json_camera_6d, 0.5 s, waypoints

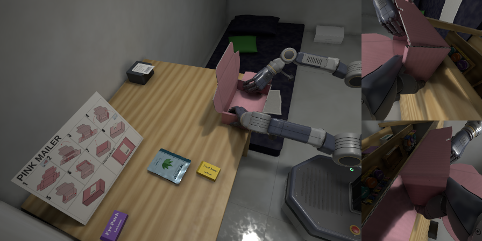R 344 -157 1146, -57 26 78, -44 71 -55, 0, tips 15 36 125, 21 50 126, 3 50 125, -13 50 122, -27 49 110. L 237 17 1017, -45 40 79, -38 72 -58, 3, tips 11 -48 123, 20 -66 124, 4 -67 125, -13 -67 121, -28 -83 110. Base. Camera 1613, -14 -64 -76
{"right": {"position": [0.344, -0.157, 1.146], "rotation": [0.699, 0.654, 0.290, -0.438, 0.712, -0.549], "gripper": 0.000, "thumb": [0.015, 0.036, 0.125], "index": [0.021, 0.050, 0.126], "middle": [0.003, 0.050, 0.125], "ring": [-0.013, 0.050, 0.122], "little": [-0.027, 0.049, 0.110]}, "left": {"position": [0.237, 0.017, 1.017], "rotation": [0.807, 0.564, 0.175, -0.376, 0.720, -0.583], "gripper": 0.003, "thumb": [0.011, -0.048, 0.123], "index": [0.020, -0.066, 0.124], "middle": [0.004, -0.067, 0.125], "ring": [-0.013, -0.067, 0.121], "little": [-0.028, -0.083, 0.110]}, "base": [0.000, 0.000, 0.000]}

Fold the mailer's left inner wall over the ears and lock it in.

{"right": {"position": [0.347, -0.164, 1.140], "rotation": [0.790, 0.598, 0.136, -0.442, 0.708, -0.551], "gripper": 0.022, "thumb": [0.015, 0.022, 0.124], "index": [0.021, 0.067, 0.126], "middle": [0.003, 0.065, 0.125], "ring": [-0.013, 0.069, 0.122], "little": [-0.027, 0.069, 0.110]}, "left": {"position": [0.237, 0.040, 1.035], "rotation": [0.785, 0.590, 0.191, -0.400, 0.716, -0.572], "gripper": 0.000, "thumb": [0.020, -0.083, 0.102], "index": [0.020, -0.053, 0.119], "middle": [0.005, -0.058, 0.121], "ring": [-0.012, -0.061, 0.120], "little": [-0.027, -0.084, 0.110]}, "base": [0.000, 0.000, 0.000]}
